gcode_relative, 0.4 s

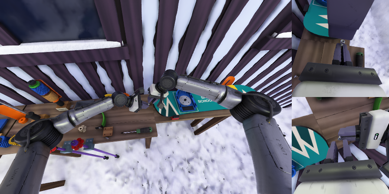R 545 -75 180, 0 43 -90, 0 90 43, 17. L 536 -39 129, 0 -81 -59, -100 0 0, 3. Base. Head -6 55. Camera 232 -8 662, 57 -6 -82, -11 -99 0

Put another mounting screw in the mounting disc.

T1 G91 G1 X0.7 Y5.8 Z-13.1 A-0.5 B0.1 C0.0 S22.4
T2 G91 G1 X0.0 Y0.0 Z0.0 A0.0 B0.0 C0.0 S0.3
